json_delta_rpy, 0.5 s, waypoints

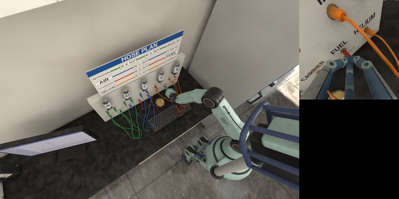R 667 66 76, 76 -29 -58, -65 -33 -69, 0, tips 0 -5 148, 6 6 150, -7 6 149. Base. Camera 169 609 1216, 38 -26 -89, -54 -84 1

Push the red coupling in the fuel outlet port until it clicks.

{"arm": {"position": {"x": 20.4, "y": 2.0, "z": 5.8}, "rotation": {"roll": -0.1, "pitch": -0.3, "yaw": 0.1}, "thumb": {"thumb_x": 0.0, "thumb_y": 9.2, "thumb_z": -4.6}, "index": {"index_x": -12.7, "index_y": -10.2, "index_z": -7.8}, "middle": {"middle_x": 11.3, "middle_y": -8.7, "middle_z": -6.8}}, "base": {"forward": 0.1, "left": -0.3, "turn_left": 0.0}}
